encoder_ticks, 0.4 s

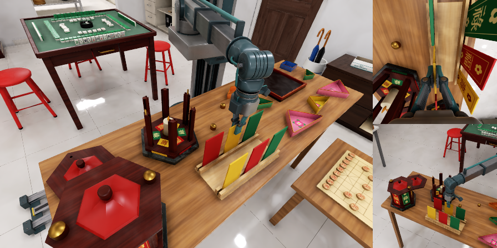R joints -78 93 196 176 1 -92 -115, 225 819 135, -1 3 -100, -22 97 3, 3. Torso joints 605. Base. Camera 574 1157 577, -31 -65 -69, -92 39 5
1164,3110,196,176,2056,1006,739,3,605,0,0,2048

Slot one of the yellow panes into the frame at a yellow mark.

1165,3165,198,178,2053,949,782,0,605,0,0,2048
